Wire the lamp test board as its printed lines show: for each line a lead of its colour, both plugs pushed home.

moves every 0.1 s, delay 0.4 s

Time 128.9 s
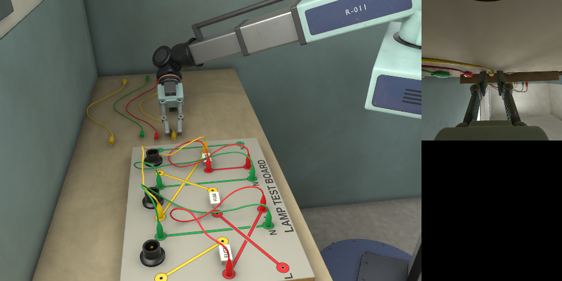C532 R472637480510557419599500512021e488595517

hold
R500494499
R501486498501499500500
R501472493506496501500
R501460486512491503500
R501449475521485505500
R502443465529479508500
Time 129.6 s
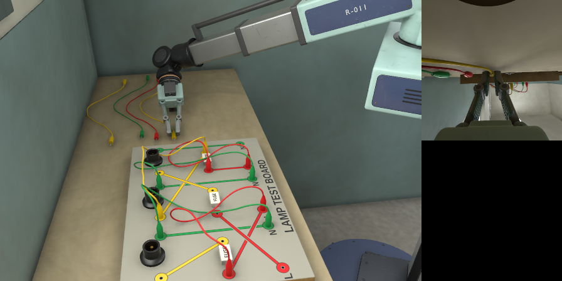C532 R472637480510557419599500512010e488595517

R502443454537474513500
R502448448541470517500
R501458442543468523500
R500468439543467527500
R500482437541467532500
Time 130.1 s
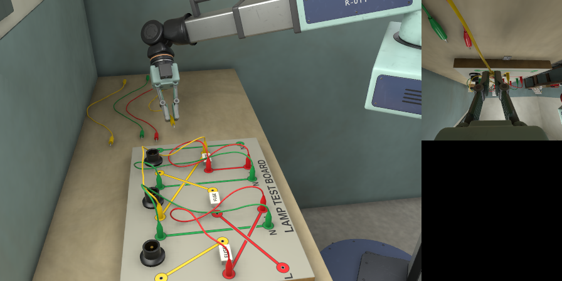C532 R472622474517572433597500525010e485575505

R499494436539466536500
R498508437535467539500
R498519439530469539500
R498528447522473535500
R499533457515478529500
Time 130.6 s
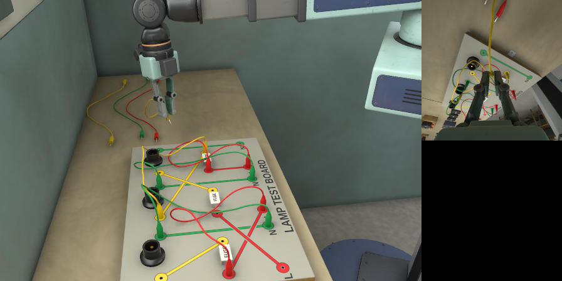C532 R473606449503600496574500567010e493548458

R500533472509485519500
R500531484504492511500
R500525493
R500518498
hold
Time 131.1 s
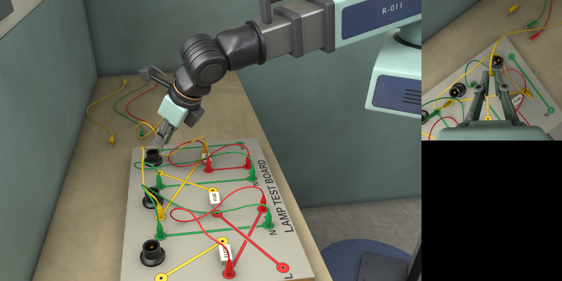C532 R472614428454586523544500590010e519558425

R500505500
hold
hold
hold
hold
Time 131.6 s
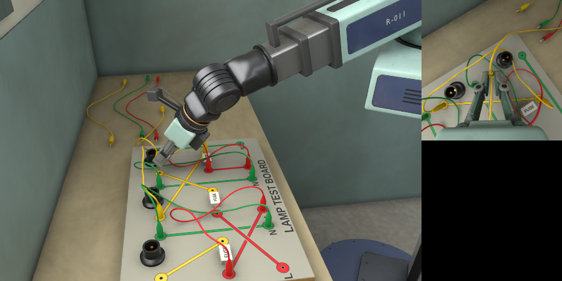C532 R472622425447582522540501592010e524568421

hold
R501502501
R501503501501500500500
R501506501
R500507501
R500508500
R500506500
hold
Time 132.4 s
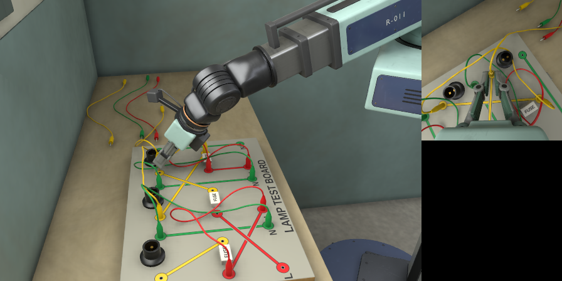C532 R472623425447582522540500592010e524569421

hold
hold
R500504501
R500506501
R500510501
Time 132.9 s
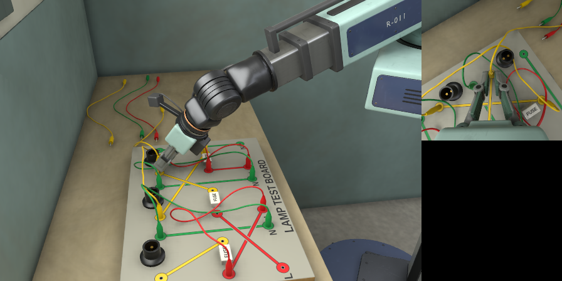C532 R472625425447582523539500592010e524571421

R500512501
R500512501
R500512501
hold
hold
R500504501
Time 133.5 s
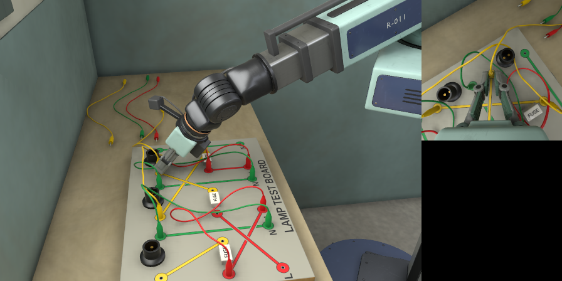C532 R472627425447581523539500592011e524573421

R500501501
hold
R500500501
hold
hold
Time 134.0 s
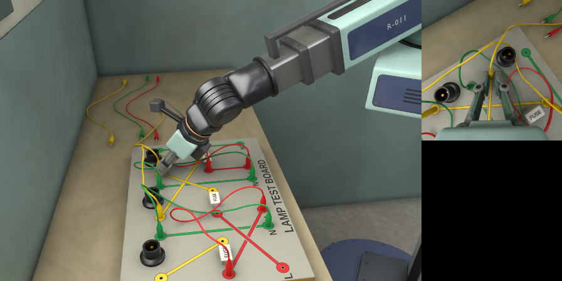C532 R472628425446581523539500592010e524574421

hold
hold
R501500501500500500510
R501500501500500500509
hold
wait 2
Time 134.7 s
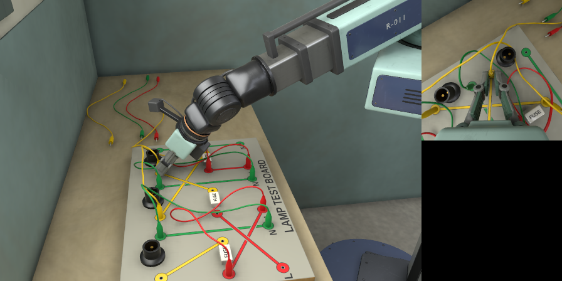C532 R472628425447582523539500592011e524574421

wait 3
R501494499
R502486499500499499500
R504473502499497497500
R505464507498492494503
R503462518497483488500
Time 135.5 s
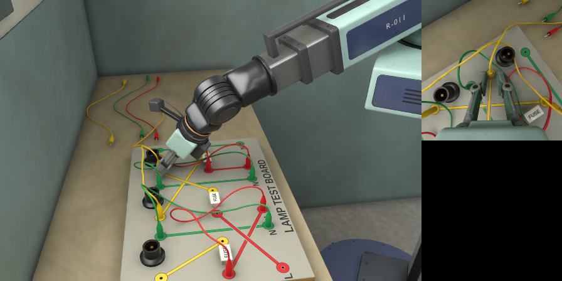C532 R472628426447582523539500592020e524574421

R501466530496474481500
R497475541496466475500
R494484548497460471500
R493492554500455467500
R492496559505451465500
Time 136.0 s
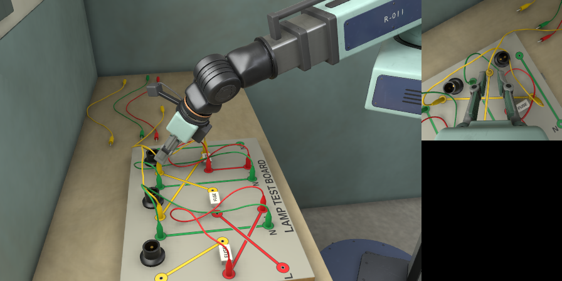C532 R473618427451585518533499594023e524564425

R491500564510449463500
R491503568516448463500
R490506570522448465500
R489509571527447468500
R489513572531447473500
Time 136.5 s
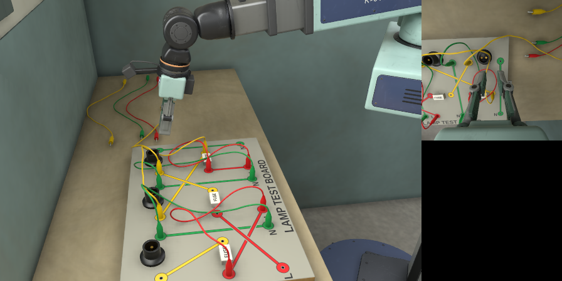C532 R472612443479598499488498599023e506553449

R488516572535447477500
R487518571537449483500
R486520568539450488500
R486521561535456493500
R488522550529463497500
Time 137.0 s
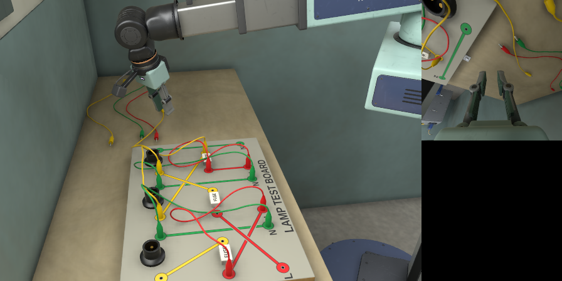C532 R468614470519595523426499567023e481558457

R491519536521473499500
R494516522513483500500
R496511511
hold
hold
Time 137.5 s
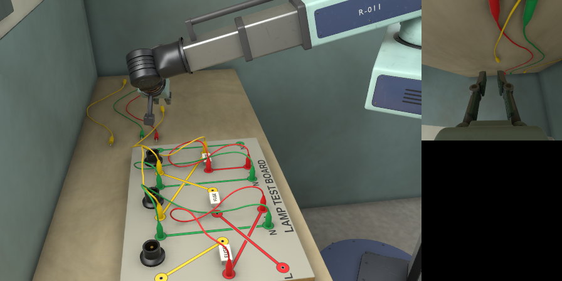C532 R464622497505569572400500507023e486578457

hold
hold
hold
R500500500
hold
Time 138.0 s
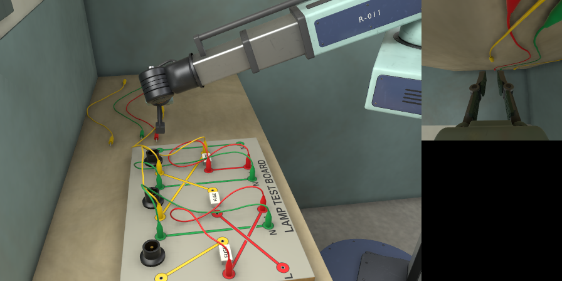C532 R462627505491557581401500488023e490585459

hold
R500502504500499500500
R499504508500497501500
R499509515500495500500
R498514521500494500500
R498519524500494500500
R498521523500494500500
R498521517
R499518511
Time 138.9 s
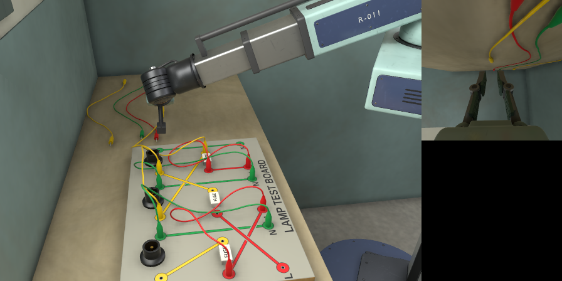C532 R461628507488557581401500486023e491586460

R499513506
R499508502500500500477
R500504501
hold
hold
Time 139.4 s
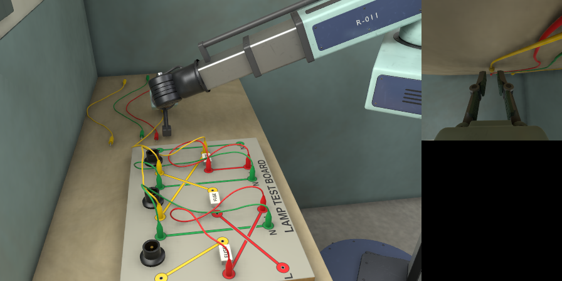C532 R461635514483557580402500479023e493593468

R501501500500500500500
hold
hold
hold
R501495499
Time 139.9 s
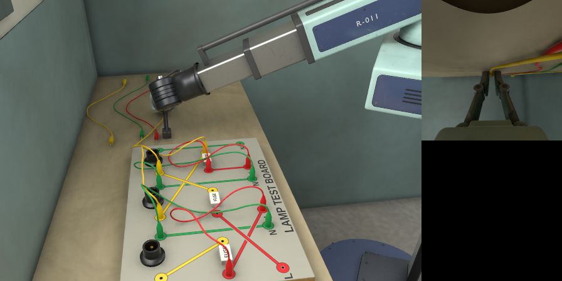C532 R460637515483557580402500479011e493595468

R502487497498500500500
R504475488494499499500
R509466476490498498500
R514461459483497496500
R520460445477496494500
R524461433471495492500
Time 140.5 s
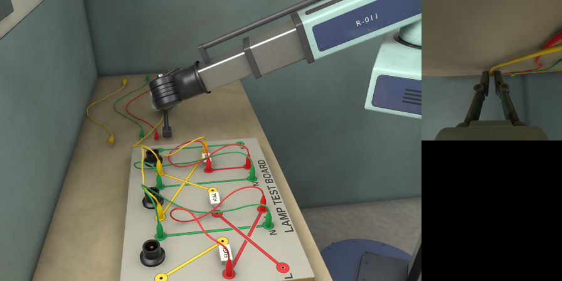C532 R461636515483557580402500479011e493594468

R527463426468494491500
R529466421466494490500
R530469419465494489500
R530472417464494488500
R531475416464494488500
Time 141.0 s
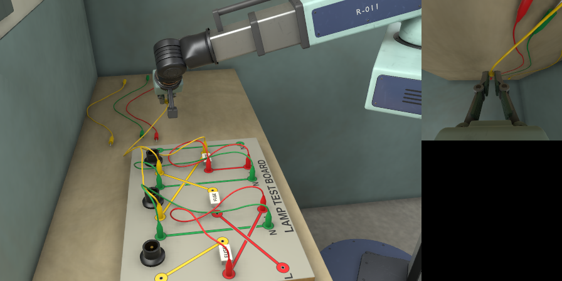C532 R467621497484578561403500475011e499573463

R531480414463493487500
R532486414463493486500
R532493413463493485500
R532501414464494485500
R531510416465494485500
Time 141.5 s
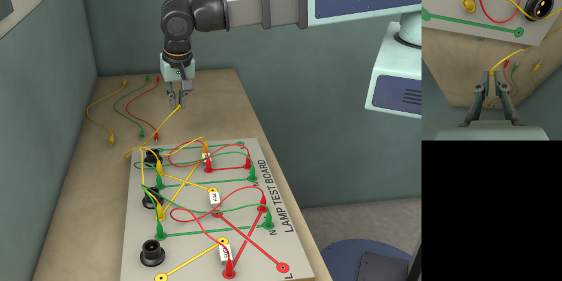C532 R477610468492597523405500468011e507552456

R529518420467495485500
R525525432472495486500
R520530446478496489500
R513532464485498492500
R508531480491499495500
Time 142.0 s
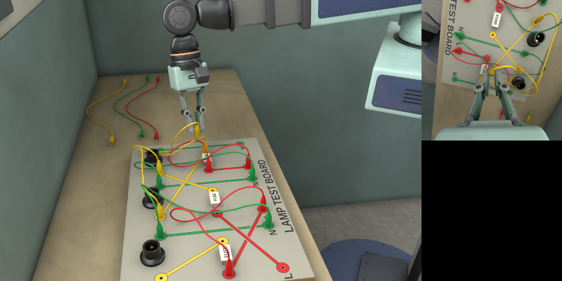C532 R491608431512595472409500459011e509550450

R503525491
R501518497
R500510499
R500506500
hold
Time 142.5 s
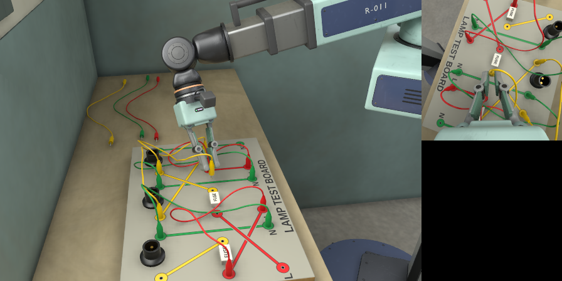C532 R497619414525583450411500455011e507565445

hold
R500500500
hold
hold
R500501500
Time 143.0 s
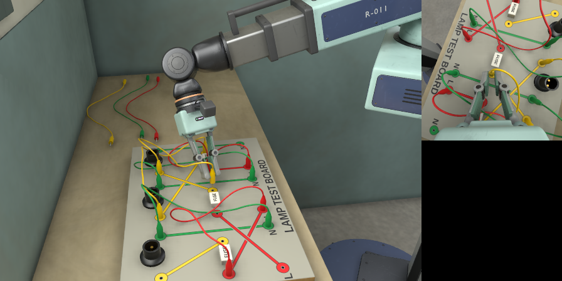C532 R498623413526582449411500455011e507569445

R500503500
R500506500
R500507499
R500507499
R500506500
R500504500
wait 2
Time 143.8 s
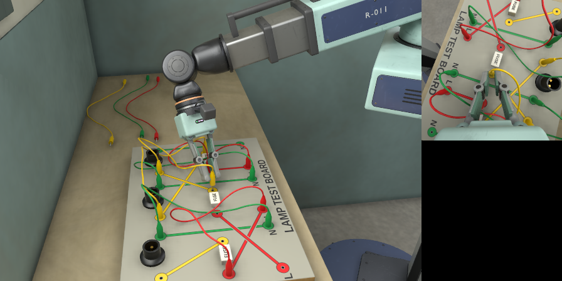C532 R498624413526582449411500455011e507571445

R500504500
R500506500
R500509500
R500512500
R500512501
R500512501
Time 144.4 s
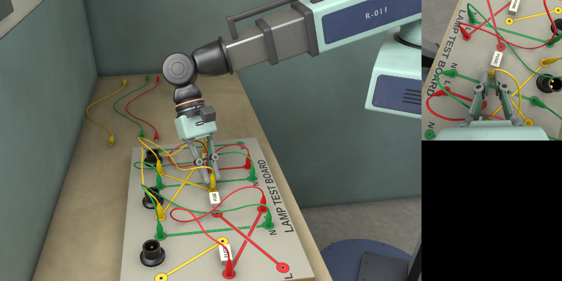C532 R498626413526582449411500455011e506572445

hold
hold
R500504500
R500501500
R500500500
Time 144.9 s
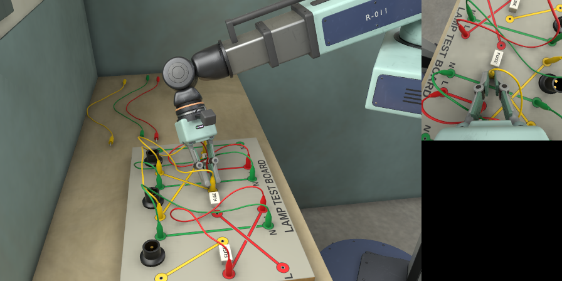C532 R498628413526581448411500455011e506574446

hold
hold
R500500501500500501510
R500500501500500500509
hold
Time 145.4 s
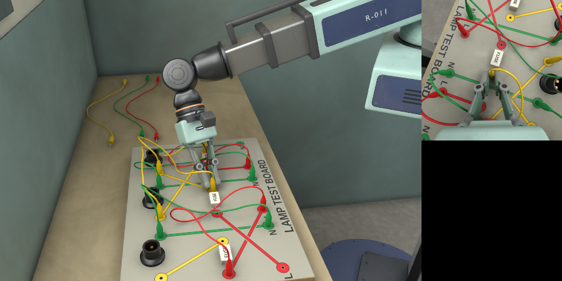C532 R498628413526582449411500455011e506574445

hold
hold
hold
hold
hold
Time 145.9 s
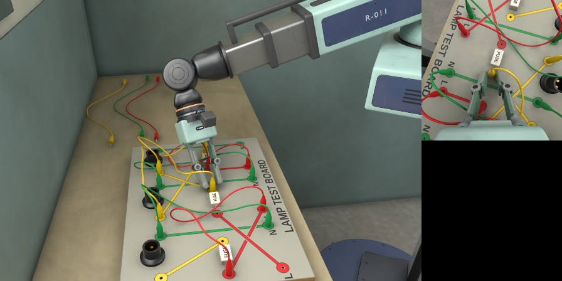C532 R498628413526582449411500455020e506574445

R499493501
R498485503501501501500
R496473507502504501500
R493464513504510502503
R488462521508520503500
R484466530513532504500
R480476537519544503500
R478485542523553501500
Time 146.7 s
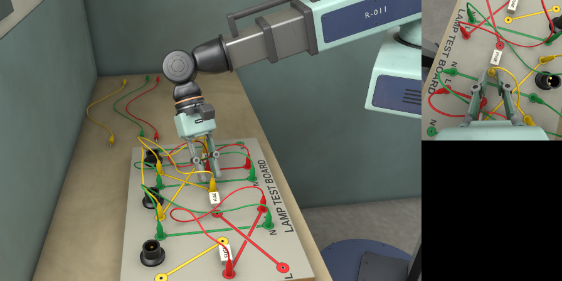C532 R497623414524583450410500456020e507571446

R476491545526559498500
R476493547526562495500
R476495548525563490500
R477496548524563487500
R477499547521563482500
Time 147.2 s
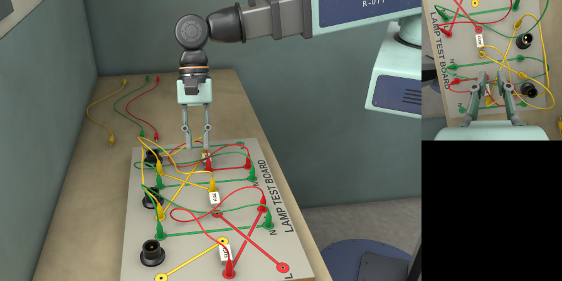C532 R490612427500593463400502505023e514556450

R478500547518563479500
R479502546514563476500
R479504546510562473500
R480507544505562472500
R479510544500562471500
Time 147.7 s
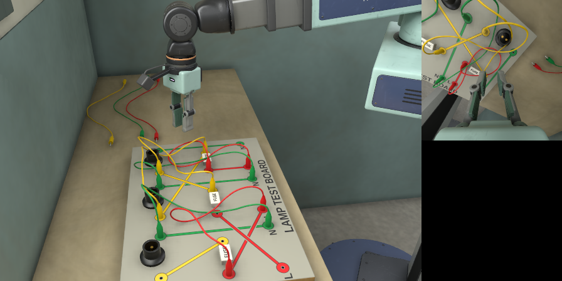C532 R481611445499600497438502578023e509551449

R479513543495562472500
R479515543490562472500
R478518542486561474500
R477520542482561477500
R477522540478559481500
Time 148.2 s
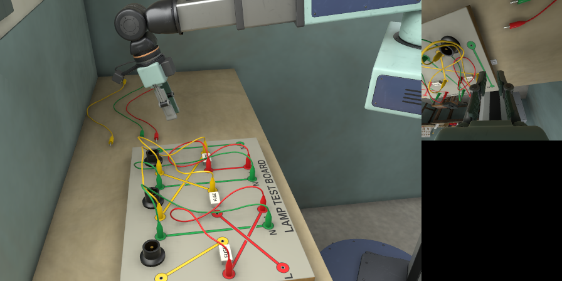C532 R473613463534594492519502598023e481555464

R477524538477555485500
R480524530479547489500
R484524522483537493500
R490520512488524496500
R495515505493514499500
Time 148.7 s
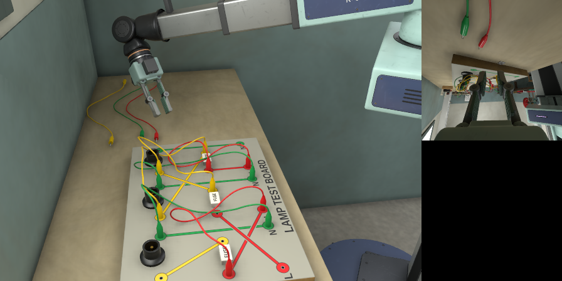C532 R465620478537576447581501559023e468571502

R498510501
hold
hold
hold
hold
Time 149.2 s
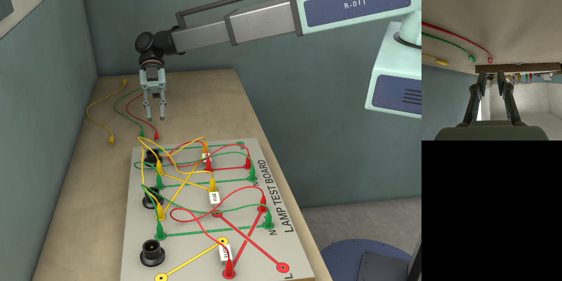C532 R460629486511557419599500513023e475588523

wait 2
R500502496
R501506492
R501511487501501500500
R502516484
R502518484
R501517487500501500500
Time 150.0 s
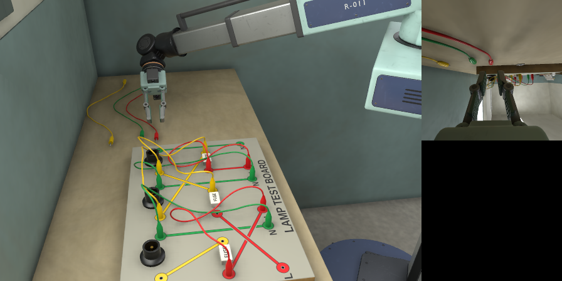C532 R460630486509557418599500512023e476589523

R501513492
R500509496500501500477
hold
hold
R500501500
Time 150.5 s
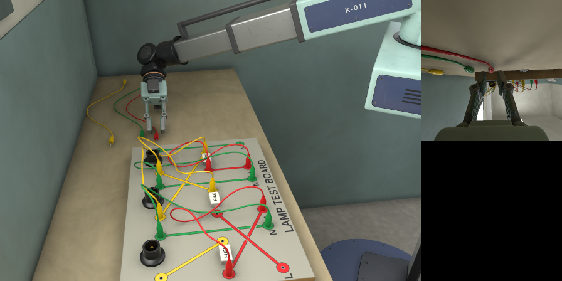C532 R460636480509558419599500511023e477594518

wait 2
R500494499
R502485497501499500500
R505470491504498500500
R510457483508497501500
R516447470514494502500
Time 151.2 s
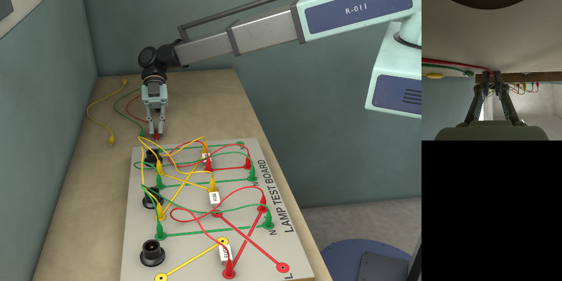C532 R460637480508558419599500510010e477596517

R522442459520492503500
R528442448525490505500
R532447441528489506500
R535456435531489508500
R536465430533488509500
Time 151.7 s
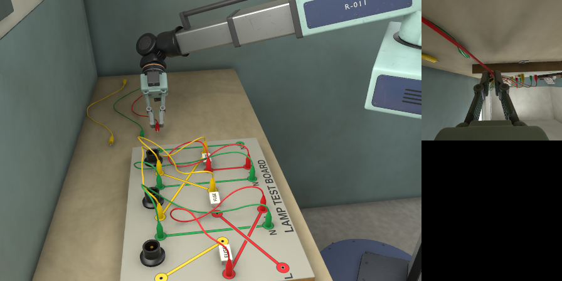C532 R462626475510563423599500513010e479583511

R536476428534488511500
R536485427535487512500
R535494428534487514500
R534501429533488515500
R533507430531488516500
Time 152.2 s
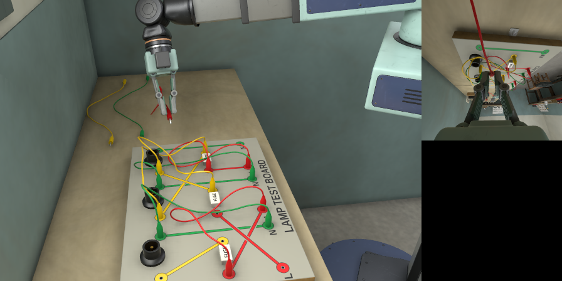C532 R474606452513588455596500527010e492553475

R533512431531488516500
R532516430531488517500
R532520429531488519500
R530524433528489519500
R526529442524490517500
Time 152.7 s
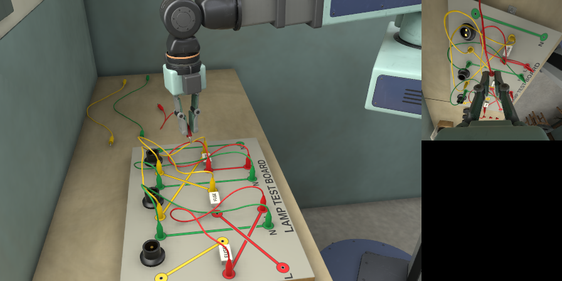C532 R488604424500600501590500543010e512545430

R520531456518493513500
R513532472511495508500
R507528485506497504500
R503522494
R501515498
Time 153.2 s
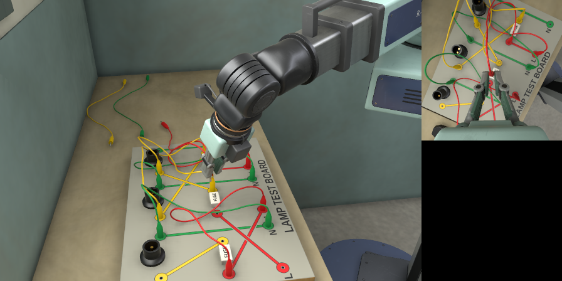C532 R500612397473588539582500557010e534557391

hold
hold
hold
hold
hold
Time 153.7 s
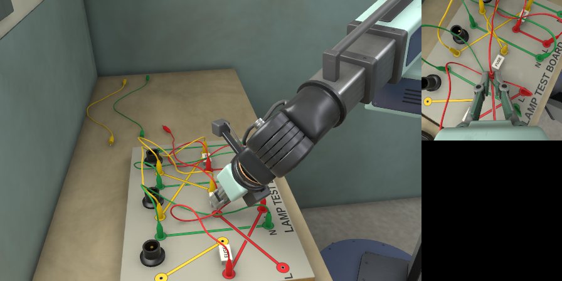C532 R503622390465582546580500560010e540569381

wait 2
R498500502
R497500504
R496501505
R496502504
R499502500
R503501496
R504499494
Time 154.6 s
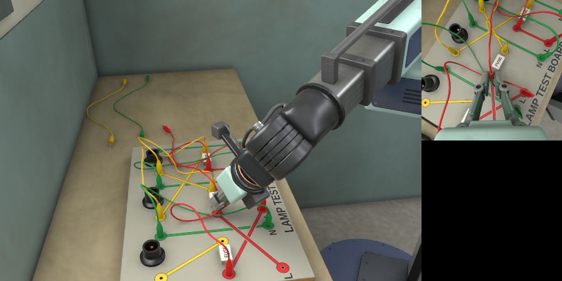C532 R503623390465582546580500561010e540570381

R503497496
hold
hold
hold
hold
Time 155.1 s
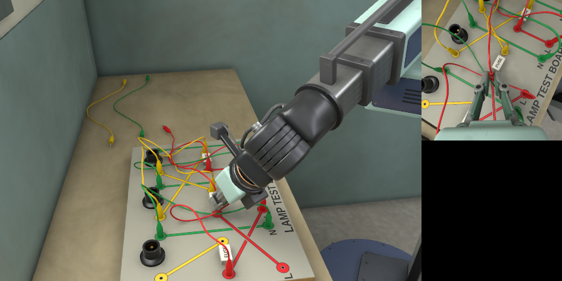C532 R503623391465582546580500561010e540570381

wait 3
R500501500
R500503499
R500506499
R500507499
R500507500
R500506500
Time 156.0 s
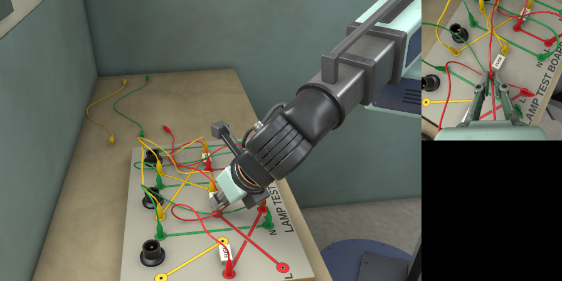C532 R503623390465582546580500561010e540570381

hold
R500503500
hold
hold
hold
